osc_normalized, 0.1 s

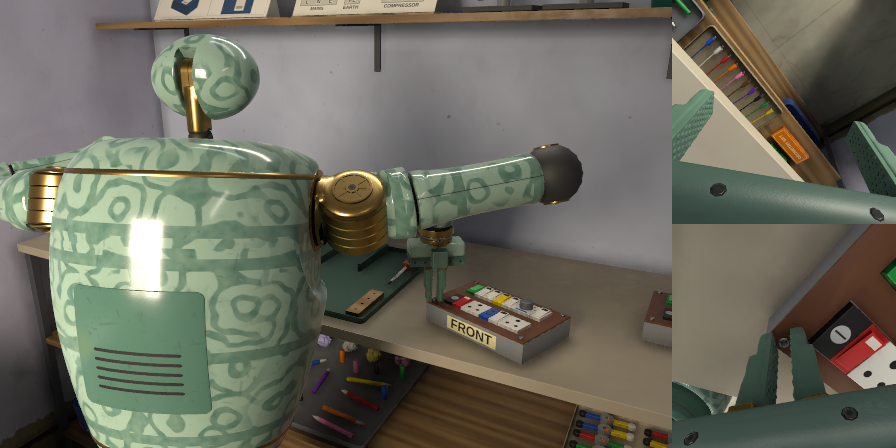R 419 -358 60, 0 0 -100, 24 -97 0, 12. L 438 351 126, 0 0 -100, -37 93 0, 110. Base. Camera -736 -374 595, 93 18 -31, 18 -98 -2

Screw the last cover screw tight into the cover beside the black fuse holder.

[0.005, 0.003, 0.002, -0.001, 0.000, 0.248, 0.77, 0.000, 0.000, 0.000, 0.000, 0.000, 0.000, -1.00, 0.000, 0.000, 0.000]
